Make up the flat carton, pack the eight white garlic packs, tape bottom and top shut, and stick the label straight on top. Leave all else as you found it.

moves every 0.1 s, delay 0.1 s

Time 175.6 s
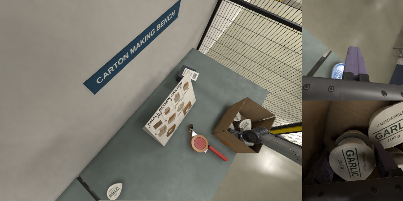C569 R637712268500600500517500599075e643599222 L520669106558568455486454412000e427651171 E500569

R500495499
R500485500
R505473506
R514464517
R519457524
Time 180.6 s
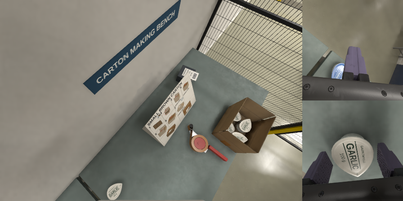C569 R508719146500600500434500575089e582649171 L520669106558568455486454412000e427651171 E500569

R500511500e498498493
Re499498496
hold
hold
hold
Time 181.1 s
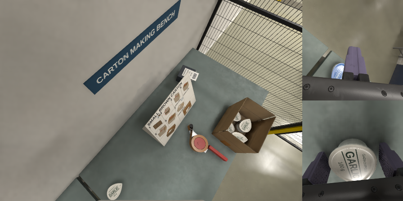C569 R508723146500600500434500575090e581648170 L520669106558568455486454412000e427651171 E500569

hold
R500500500500500500471
hold
hold
hold
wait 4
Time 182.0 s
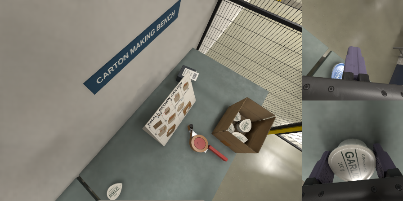C569 R508723146500600500434500575066e581648170 L520669106558568455486454412000e427651171 E500569

hold
hold
R500495501
R500485501
R504470504500499500500
R510455511500497500500e525493501
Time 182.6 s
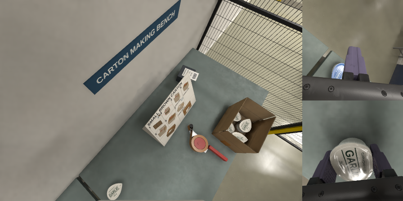C569 R509717147500600500434500575062e584647169 L520669106558568455486454412000e427651171 E500569

R521453523500495501500e535492511
R533464537500493502500e544491524
R541477546501491502500e548489533
R544484550501490502500e549486537
R543486549501490502500e547481538
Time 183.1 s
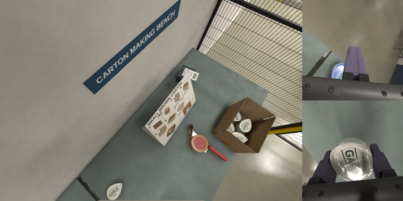C569 R523700163497600500426498567061e601643177 L520668106558568455486455412000e427651171 E500569

R543486549501490502500e546476539
R544485550501491502500e545470539
R544485550501491502500e544465538
R544486549501490502500e542459536
R543486549501490502500e539454533
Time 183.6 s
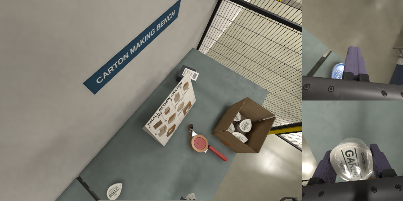C569 R548692191492600500414493551061e630625201 L520668106558568455486455412000e427651171 E500569

R543485548501490502500e535449529
R543485548500491502500
R544486549500491502500
R544485550501490502500
R544485549501490502500
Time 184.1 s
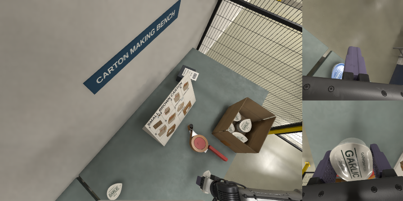C569 R568685213489599499408490537061e643602211 L520668106558568455486454412000e427651171 E500569

R543485548501491502500
R543485549501491502500
R543485549501490502500
R544486549501490502500
R544487549500491501500
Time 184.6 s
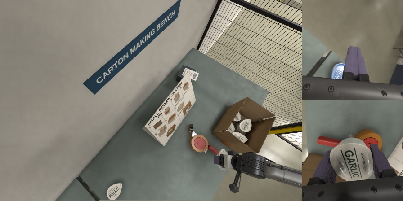C569 R591677239486599499403486520061e650577212 L520668106558568455486454412000e427651171 E500569

R544488549500491500500
R543489549501491499500
R544490549501491498500
R544492549501492497500
R545493550501493495500
